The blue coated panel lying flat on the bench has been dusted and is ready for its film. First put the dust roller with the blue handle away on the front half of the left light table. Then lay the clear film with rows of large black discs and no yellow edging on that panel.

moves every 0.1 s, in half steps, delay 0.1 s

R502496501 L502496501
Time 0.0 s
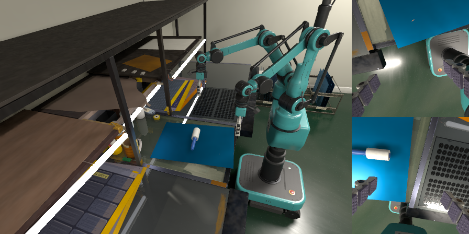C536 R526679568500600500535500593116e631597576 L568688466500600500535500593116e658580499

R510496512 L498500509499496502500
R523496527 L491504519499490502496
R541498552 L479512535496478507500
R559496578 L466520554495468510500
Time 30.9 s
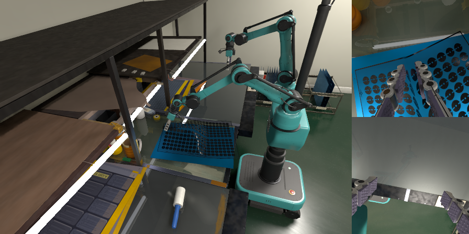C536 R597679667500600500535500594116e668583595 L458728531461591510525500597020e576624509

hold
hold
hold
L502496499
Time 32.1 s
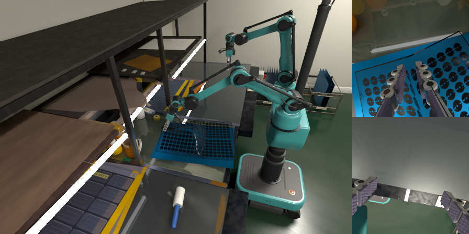C536 R597679667500600500535500593116e668583595 L455730532461591512531500595020e575627509

L461554510500514500500
L467560508
L475562506
L483556505
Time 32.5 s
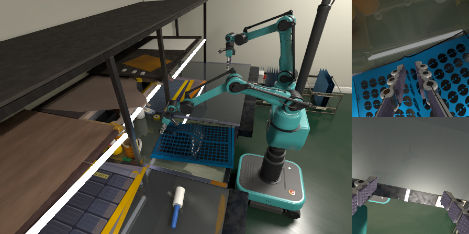C536 R596679667500600500535500593116e668583595 L449739534463592515538500592021e570639509

L490550503
L496544501
L500538500
L502524499
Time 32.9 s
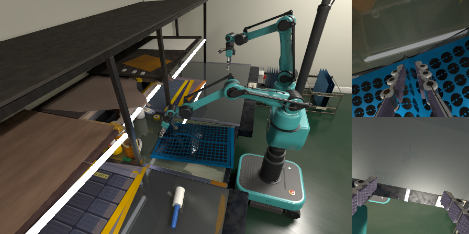C536 R597679667500600500535500593116e668583595 L447747535463592515539500592021e567647510

L502512499500500500515
hold
hold
hold
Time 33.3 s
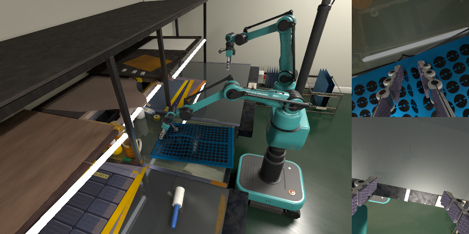C536 R597679667500600500535500593116e668583595 L447750535463591515539500592036e567650510

L500496500500500500519
hold
L502498499
hold
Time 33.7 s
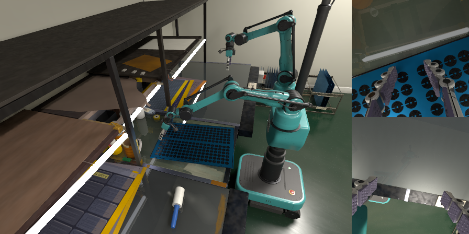C536 R596679667500600500535500593116e668583595 L447750535463592515538500592055e567650510

L502498499500500500520
L502498499
L502500499500500500529
L502504499
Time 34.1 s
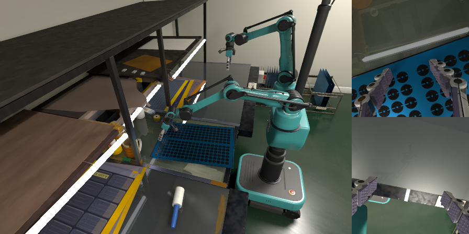C536 R597679667500600500535500593116e668583595 L447750535463592515539500592078e566650510

L502506499500500500515
L502506499
hold
L502492499
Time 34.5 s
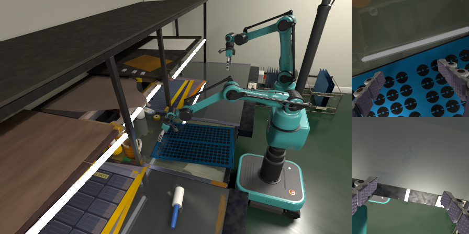C536 R597679667500600500535500593116e668583595 L447751535463592515539500592100e566651510

L502482499
L502468499
L502462499
L502468499
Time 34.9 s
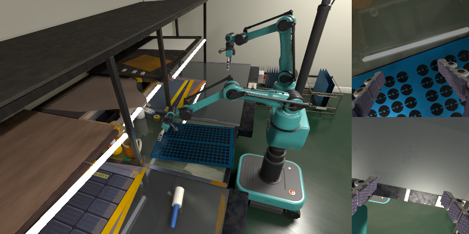C536 R597679667500600500535500593116e668583595 L447749535463592515539500592100e567650510

hold
hold
hold
hold
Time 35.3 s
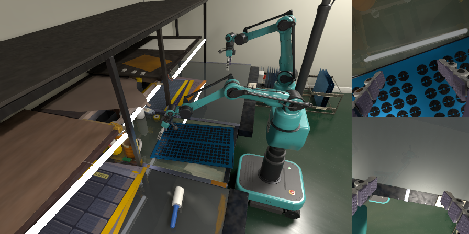C536 R597679667500600500535500593116e668583595 L447746535463592515539500592100e567648510

L511478497
L527462492
L554456486498498494500
L582462480497496489500
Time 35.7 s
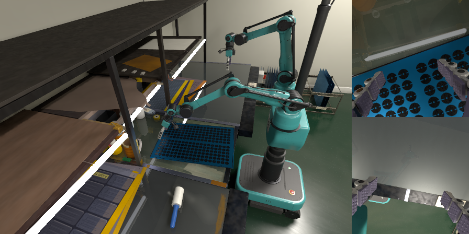C536 R596679667500600500535500593116e668583595 L449743534463592515538500592100e568645510

L608478472494492481500
L628492468493492475503
L642502464489490472500
L649506461489490470500
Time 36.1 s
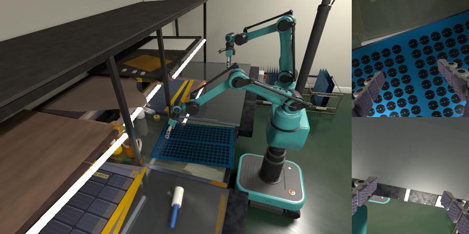C536 R597679667500600500535500593116e668583595 L465740530471595511535500594104e573631509

L651508461488490468500
L651508461490490467500
L643510463490490466500
L632514467490490466500
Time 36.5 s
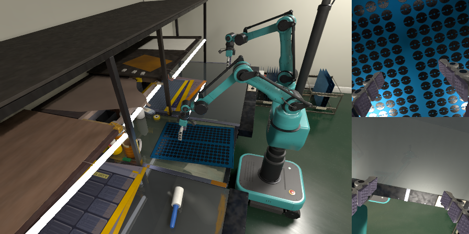C536 R597679667500600500535500593116e668583595 L488742524486599505530500595103e579621508

L608530472492492473500
L582544480
L552554486
L529554491
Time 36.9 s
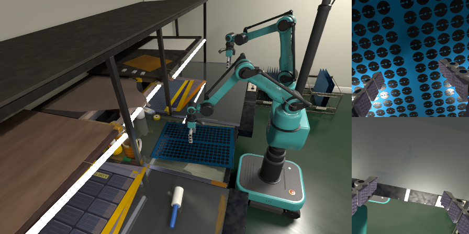C536 R597679667500600500535500593116e668583595 L505747520498600501526500597103e581617508

L513538496
hold
hold
hold
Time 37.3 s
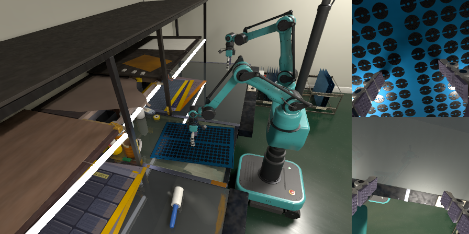C536 R596679667500600500535500593116e668583595 L507753519499600500526500597103e578621508

hold
L502500499
L502504499
L502506499
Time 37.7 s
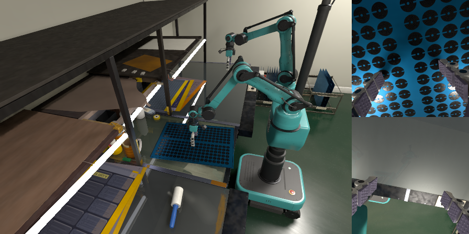C536 R597679667500600500535500593116e668583595 L507753520499600500526500597103e578621508

L502508499
L501508498
L501510498
L502496499
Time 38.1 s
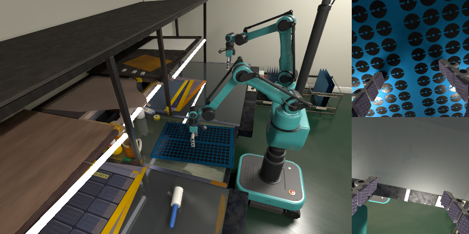C536 R597679667500600500535500593116e668583595 L507755519499600500526500597104e578622508

hold
hold
hold
hold
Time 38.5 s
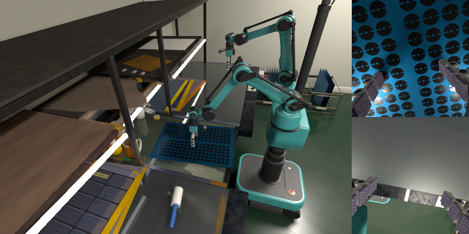C536 R596679667500600500535500593116e668583595 L507755520499600500526500597103e578622508

hold
L499500498
L499502498
L501502498500498500500
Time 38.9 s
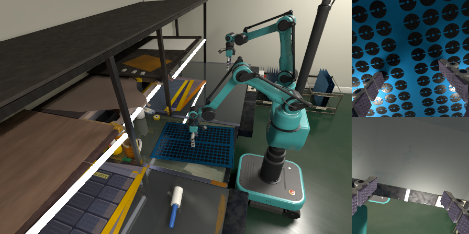C536 R597679667500600500535500593116e668583595 L507755519499600500526500597104e578622508

L503502497
L505502494
L504502493500498500500
hold
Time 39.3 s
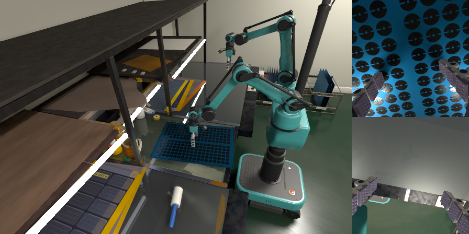C536 R597679667500600500535500593116e668583595 L507755519499600500525500597104e578622508

L503498495500498500506
L503488497
L501470498500500500512
L501436498500500500500
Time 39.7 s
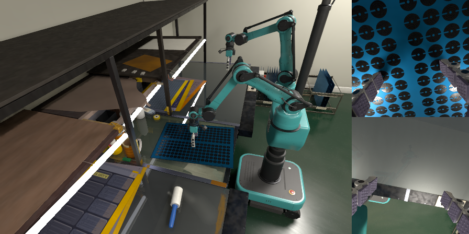C536 R596679667500600500535500593116e668583595 L508754519500600500524500597113e578622508

L502402499
L504374499
L504360499
L502360499
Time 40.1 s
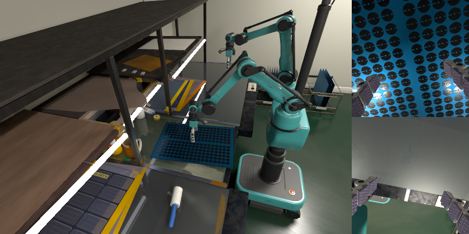C536 R597679667500600500535500593116e668583595 L508740519500600500524500597116e583614507

L502374499
L502412499
L502450499
hold
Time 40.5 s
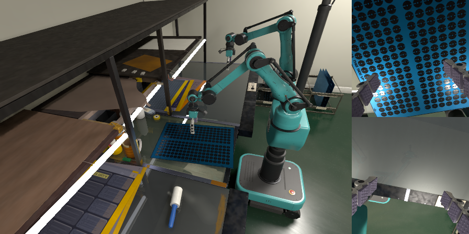C536 R597679667500600500535500593116e668583595 L508722519500600500524500597116e593603505

hold
hold
hold
hold
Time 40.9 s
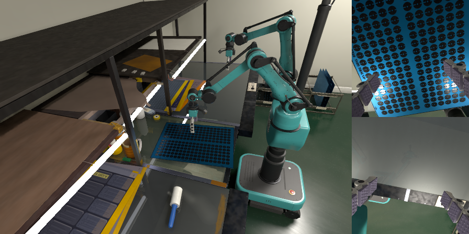C536 R596679667500600500535500594116e668583595 L508721519500600500524500597116e594602505

hold
hold
hold
hold
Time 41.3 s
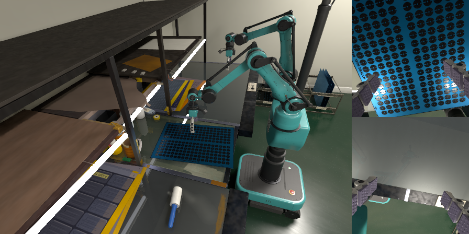C536 R597679667500600500535500593116e668583595 L508721519500600500524500597116e594602505

hold
hold
hold
hold
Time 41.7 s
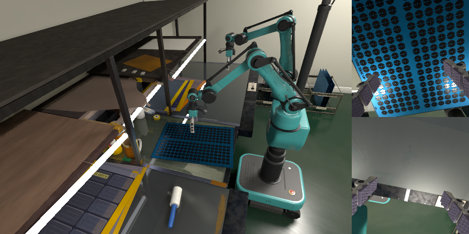C536 R597679667500600500535500593116e668583595 L508721519500600500524500597116e594602505

hold
hold
hold
hold
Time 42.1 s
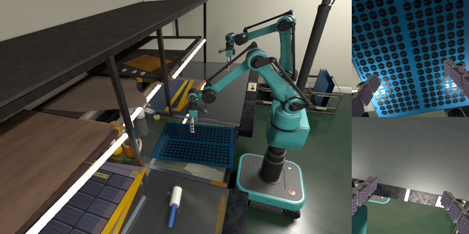C536 R597679667500600500535500593116e668583595 L508721519500600500524500597116e594602505

done
